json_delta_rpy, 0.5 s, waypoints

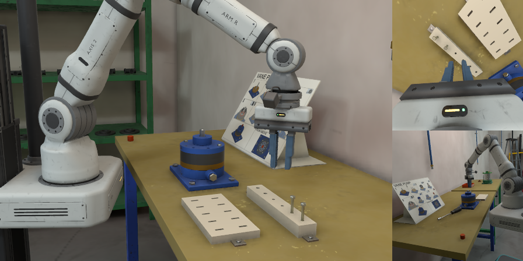R 563 -216 124, 0 0 -100, -90 43 0, 19. Base. Camera 352 -1056 368, 3 98 -20, 100 -3 0

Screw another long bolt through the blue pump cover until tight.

{"arm": {"position": {"x": 18.1, "y": -40.8, "z": -49.0}, "rotation": {"roll": -0.2, "pitch": 0.0, "yaw": 11.1}}, "base": {"forward": -0.1, "left": 0.0, "turn_left": 0.0}}
